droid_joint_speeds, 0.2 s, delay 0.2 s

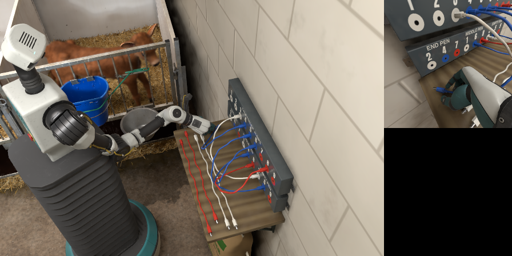R joints 23 -10 67 -51 -52 112, 630 -219 48, 66 13 -74, 20 -98 0, 11, tips 14 29 125, 15 65 125, 6 43 75, -10 40 66, -21 39 59. Torso joints 427. Base. Camera -161 -1123 1350, 40 54 -74, 76 -64 -5

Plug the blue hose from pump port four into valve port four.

[0.18, 0.15, -0.38, 0.07, 0.26, 0.14, 0.88, 0.000, 0.000, 0.000, 0.000, 0.000, 0.000, 0.000, 0.000, 0.000, 0.000, 0.000, 0.000, 0.000, 0.000, 0.000, 0.000, 0.000, 0.000, 0.00]
